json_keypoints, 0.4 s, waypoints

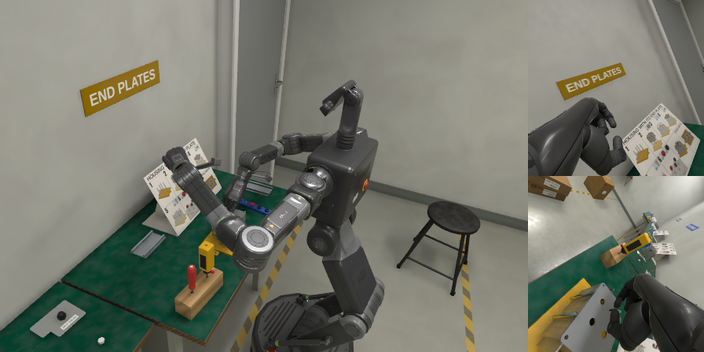R 363 151 164, 25 8 -96, -30 95 0, 0, tips 18 35 106, 19 54 108, 7 44 67, -10 41 60, -21 40 54. L 450 342 447, 44 -49 -75, -74 27 -61, 7, tips 18 -31 106, 18 -63 108, 6 -44 74, -10 -40 66, -21 -39 60. Base. Camera -351 1163 1138, 42 -73 -54, -85 -53 7
{"right": {"points": [332.3, 141.9, 280.2, 365.6, 141.5, 164.5, 359.6, 160.6, 164.4], "thumb": [17.7, 35.3, 106.5], "index": [18.8, 54.4, 107.7], "middle": [6.6, 44.2, 67.3], "ring": [-9.9, 41.2, 59.9], "little": [-21.2, 40.3, 53.8]}, "left": {"points": [396.7, 400.7, 537.3, 439.4, 345.3, 438.8, 459.6, 338.0, 455.4], "thumb": [17.7, -31.2, 106.0], "index": [17.6, -63.0, 108.3], "middle": [6.3, -43.6, 74.2], "ring": [-9.6, -40.4, 66.2], "little": [-21.2, -39.2, 59.6]}, "base": [0.0, 0.0, 0.000]}

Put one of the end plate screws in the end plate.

{"right": {"points": [301.8, 190.1, 252.4, 334.2, 193.1, 136.4, 325.6, 211.8, 136.4], "thumb": [17.8, 37.2, 105.4], "index": [19.2, 52.3, 106.6], "middle": [6.6, 44.3, 67.5], "ring": [-10.0, 41.3, 60.1], "little": [-21.6, 40.9, 53.2]}, "left": {"points": [396.7, 400.9, 537.0, 439.4, 345.4, 438.6, 459.6, 338.2, 455.2], "index": [17.8, -62.0, 108.1], "middle": [6.3, -44.0, 74.0], "ring": [-9.7, -39.8, 65.6], "little": [-21.0, -39.1, 59.5]}, "base": [0.1, 0.0, 0.000]}
